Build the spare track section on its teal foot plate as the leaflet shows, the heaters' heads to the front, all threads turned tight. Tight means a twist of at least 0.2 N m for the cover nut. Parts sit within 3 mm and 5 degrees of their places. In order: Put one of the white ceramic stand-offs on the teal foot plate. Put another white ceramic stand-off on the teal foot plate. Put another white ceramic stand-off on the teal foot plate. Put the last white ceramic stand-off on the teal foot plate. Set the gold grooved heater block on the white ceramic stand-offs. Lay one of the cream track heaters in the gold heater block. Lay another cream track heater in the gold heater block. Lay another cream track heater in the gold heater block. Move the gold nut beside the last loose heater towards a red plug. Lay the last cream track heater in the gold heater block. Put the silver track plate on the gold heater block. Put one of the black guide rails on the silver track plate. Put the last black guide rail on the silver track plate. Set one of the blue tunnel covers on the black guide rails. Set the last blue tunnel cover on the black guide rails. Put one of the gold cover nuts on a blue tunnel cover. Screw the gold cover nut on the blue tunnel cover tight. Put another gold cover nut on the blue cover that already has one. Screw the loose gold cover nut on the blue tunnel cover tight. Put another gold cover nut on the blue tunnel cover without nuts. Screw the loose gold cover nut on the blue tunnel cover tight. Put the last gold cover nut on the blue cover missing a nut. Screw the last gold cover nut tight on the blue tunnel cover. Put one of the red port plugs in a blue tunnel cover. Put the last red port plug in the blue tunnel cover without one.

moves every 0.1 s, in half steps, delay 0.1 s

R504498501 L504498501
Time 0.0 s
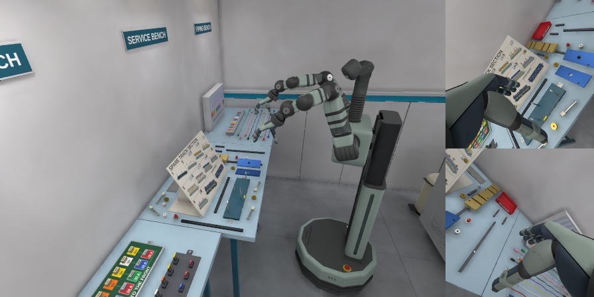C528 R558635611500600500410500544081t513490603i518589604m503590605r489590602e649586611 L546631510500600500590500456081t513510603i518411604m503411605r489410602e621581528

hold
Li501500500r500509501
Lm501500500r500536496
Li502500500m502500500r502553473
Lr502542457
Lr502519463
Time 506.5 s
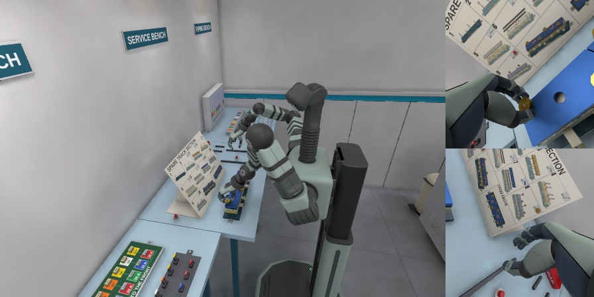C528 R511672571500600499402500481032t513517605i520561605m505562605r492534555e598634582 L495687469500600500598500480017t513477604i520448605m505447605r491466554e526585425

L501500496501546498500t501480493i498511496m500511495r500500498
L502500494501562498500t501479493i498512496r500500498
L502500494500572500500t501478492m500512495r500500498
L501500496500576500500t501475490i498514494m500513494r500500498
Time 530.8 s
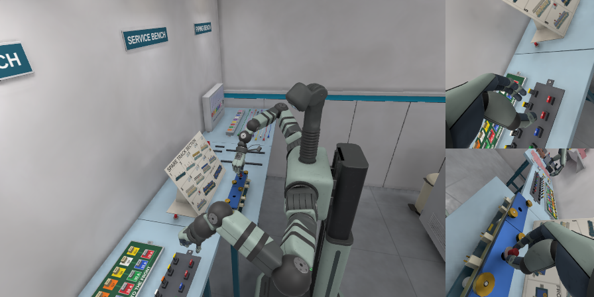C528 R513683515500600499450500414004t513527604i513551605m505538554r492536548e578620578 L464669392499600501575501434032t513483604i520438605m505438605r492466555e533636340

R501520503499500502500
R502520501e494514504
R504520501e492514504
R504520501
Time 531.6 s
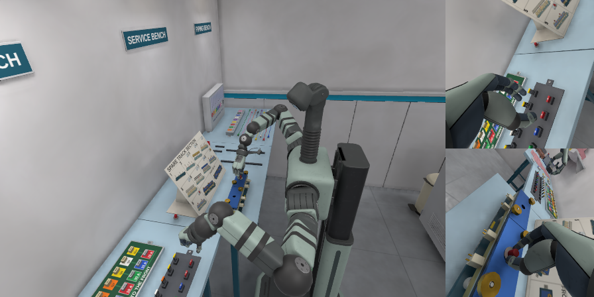C528 R513687515498600499450498414005t513526604i513549605m505537554r492536548e576623579 L464669392499600501575501434032t513483604i520438605m505438605r492466555e533635340

R505510504t501513496i502488496
R505506504t501514496
R506504502
Rt501513496
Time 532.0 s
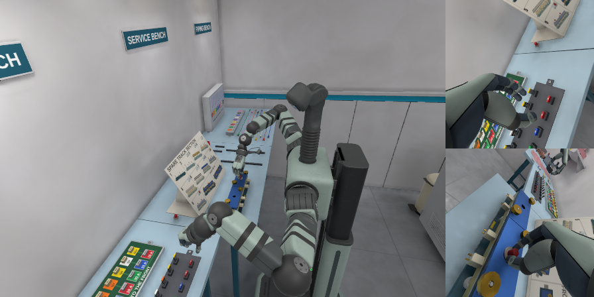C528 R513687515499600499450499413004t513527604i513550605m505538553r492536547e577623579 L464670392499600501575501434032t513483604i520438605m505438605r492466555e533635340

R504504501i502487495
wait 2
Rt500507498i501493498
Rt500501500i500499500
Rt500499500i500501500
hold
Rt500499500i500502500
Rt500498500
Rt500496500i499505500
hold
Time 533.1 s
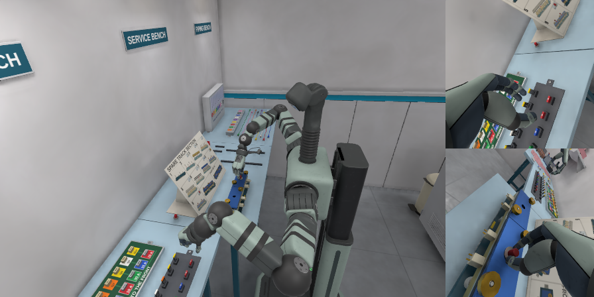C528 R513687515499600499450499414007t513525604i513551605m505538553r492536547e577623579 L464669392499600501575501434032t513483604i520438605m505438605r492466555e533635340

Rt500496500i499506500
Ri499506501
R502496501t501500500
R502482501t500500501i500503501m500499507r500498506
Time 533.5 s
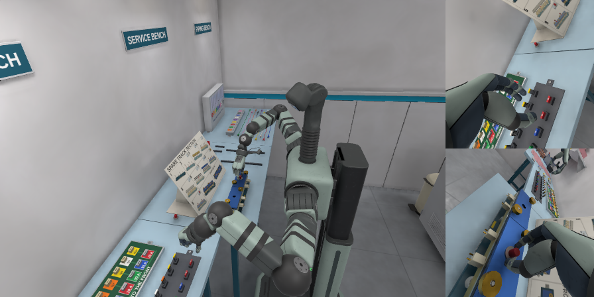C528 R513688515500600499450499414013t513522604i512556605m505538553r492536547e577623579 L464669392499600501575501434032t513483604i520438605m505438605r492466555e533635340

R502472501t500506499i501495499m500498509r500498508
R504470501t501511497i502489497m500499504r500499504
R504476501t500499500i500499500m500500502r500500504
R502488501i499504501m500500502
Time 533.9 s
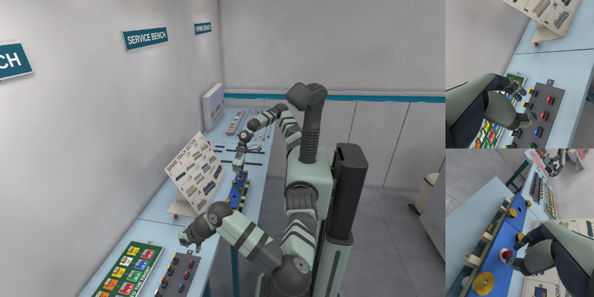C528 R513682516500600499450499414003t513528603i514551604m506536560r492534553e578621579 L464669392499600501575501434032t513483604i520438605m505438605r492466555e533635339

Rm500500502
Rm500500502
hold
Li500499500
Lt500506501i499493501m499506497
Lt500515501i497483501m499517484
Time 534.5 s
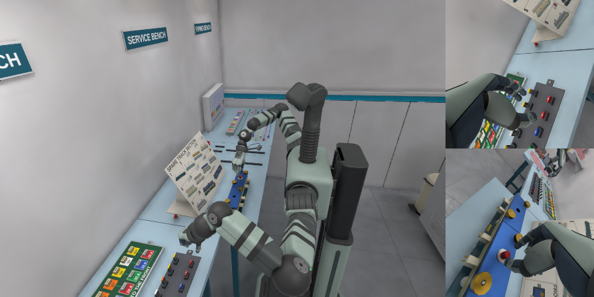C528 R513682516500600499450499414012t513522604i513556605m506536562r492534556e578620579 L464669392499600501575501434033t513483604i520438605m505438605r492466555e533635339

Lt500523500i496478500m500523469
Lt500521498i495481498m501516465
Li495489497m501507475
Lm500502491
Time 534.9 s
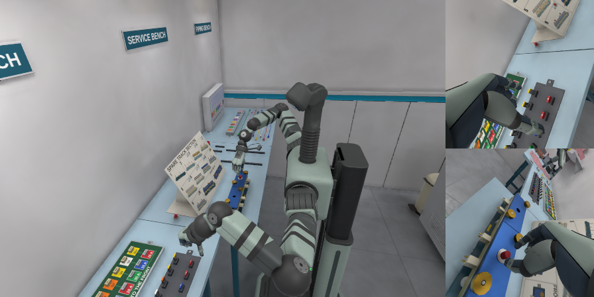C528 R513682516500600499450499414012t513522604i513556605m506536562r492534556e578620579 L464669392499600501575501434057t513507604i515413605m505462570r492466555e533635339

Lm500501496
hold
R502494505500502500500 L500492504t500498501i500503501
R502484518500506500500 L498478512t500494501i500507501
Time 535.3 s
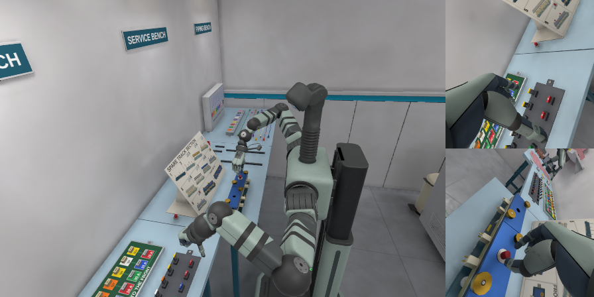C528 R513682516500600499450499414012t513522604i513556605m506536562r492534556e579620579 L464669392499600501575501434059t512510603i513412604m505464563r492466555e533635340

R500478540500516500500 L488480532498506499500t500491501i500510501e479468516
R499480570500530500500 L474502565498514499500t500489501i500510500e460464528
R499482594500542500500 L461526592500520500500i500507499
R497482610500550500500 L456536607501522503500t500495499i500506499
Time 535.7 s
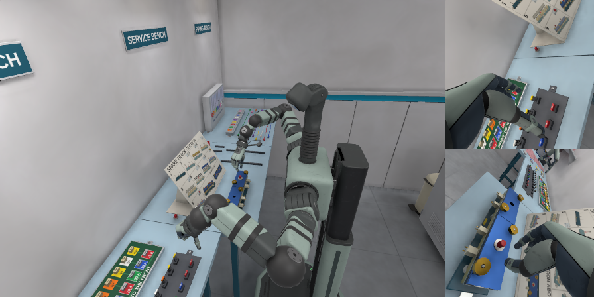C528 R513678524500600499439499421012t513522604i513556605m506536562r492534556e585623580 L460667399500600500572500430045t512501606i513424606m505464563r492466555e529629343

R500482615500552500500 L455540609501522503500t500496499i500508500
R500482615501552498500e529540509 L453540608499522502500t500493499i500510500
R499482611501550498500 L453540608500522500500t500491500i500511500
R497484604503546499500 L453540608502522501500t500491500i500505500
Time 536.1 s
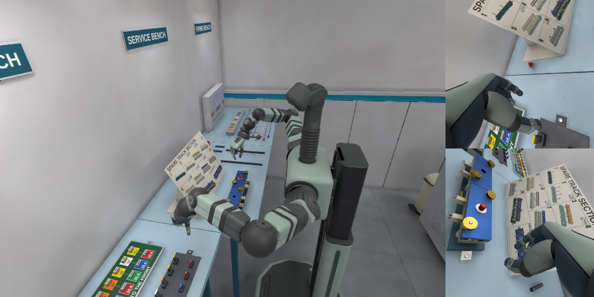C528 R512674552500600498412499453012t513522604i513556605m506536562r492534556e595635583 L449677426500600499557500418030t513492605i513435606m505464563r492466555e510619362

R497486587502540501500 L453540608501522503500t500490500i500504500
R500488564502530501500 L453540608501522503500t500498499i500505499m500500499
R502492541503518499500 L454538605502522501500t501488497i502517496m500500498r500500499
R502494518501508498500 L457538597502520501500t500498500i500501500m500499500r500501500
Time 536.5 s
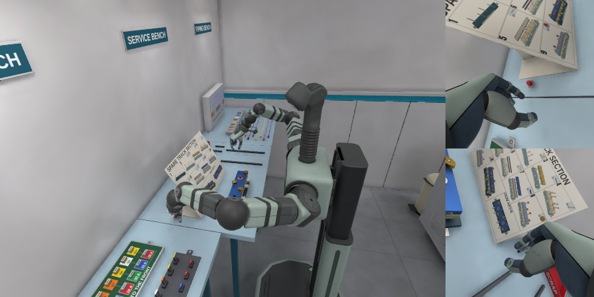C528 R511671568499600499403499477012t513522604i513556605m506536562r492534556e597636583 L439685447500600500544500410018t513483605i513441605m505464562r492466555e498619379

L466536579501516503500t500497500i499500500
R501498496502500501500 L480536548501510503500t499502501i499492501m500500501r500500501
L491530518501504503500
L499514502
